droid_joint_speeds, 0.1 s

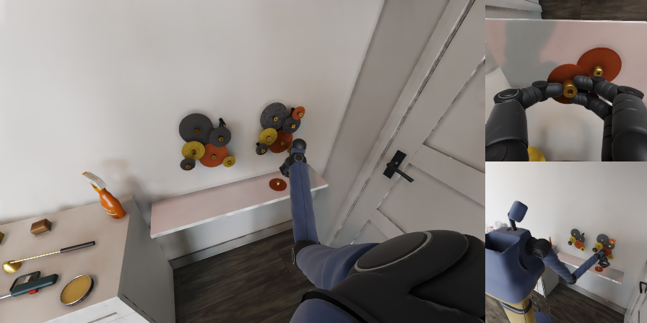R joints 21 17 31 89 9 -98 -121, 746 -757 109, 23 -20 -95, 22 96 -15, 12, tips 0 -16 157, 15 20 160, -15 17 160. Torso joints 936. Base. Head -30 38. Camera 131 -51 885, 69 -39 -62, -50 -87 0

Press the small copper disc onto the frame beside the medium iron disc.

[-0.36, 0.05, -0.55, 0.71, 0.48, 0.33, 0.37, 1.00, 0.000, 0.000, 0.000, 0.000, 0.000, 0.000, 0.000, 0.000, 0.000, 0.000, 0.000, 0.000, 0.00, 0.00, 0.00]
